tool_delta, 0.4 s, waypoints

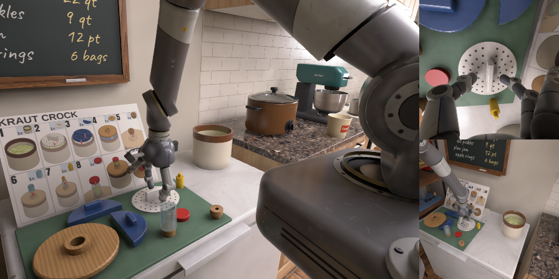R -144 421 701, -7 99 9, -65 -11 75, 48, tips 0 -38 176, 30 122 160, 0 34 178, -30 125 157. Camera 472, 2 34 94, 100 -5 0

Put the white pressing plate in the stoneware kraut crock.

R500500500500500500485t500508500i500502498m500492500r500501500
